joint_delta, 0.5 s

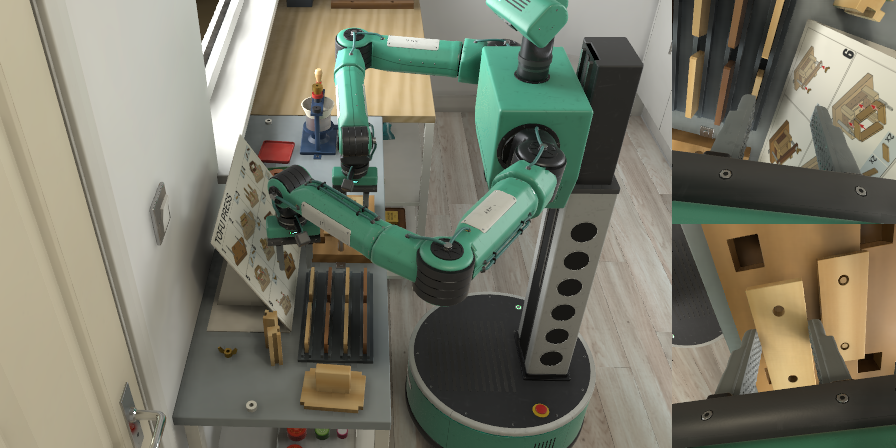R joints 93 11 -100 106 -90 81 4, 460 57 79, 0 -1 -100, 100 1 0, 41. L joints 96 59 -92 101 94 -91 -40, 585 351 156, 0 -1 -100, 99 14 0, 48. Torso joints 575. Base. Camera 438 1539 1219, 4 -78 -63, -100 -4 -1

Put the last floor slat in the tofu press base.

R493494490486490488495492 L493552491355487505337500 T499 B500500500
